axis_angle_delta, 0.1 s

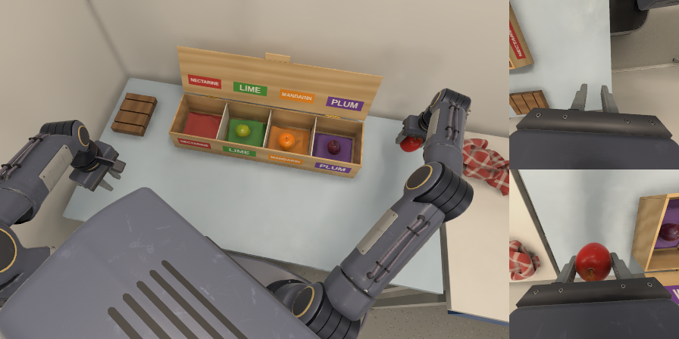R 631 -450 150, 11 0 -99, 0 100 0, 61. L 284 384 242, 0 -1 -100, -98 20 0, 26. Base. Camera 37 -58 1003, 42 8 -90, 19 -98 0

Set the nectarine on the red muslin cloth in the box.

right position: -0.4 2.7 1.0; rotation: 0.67 0.73 -0.14 0.1; gripper: 5.8
left position: 0.0 -0.3 0.1; rotation: -0.83 -0.44 -0.34 0.1
base: 0.0 0.0 0.0
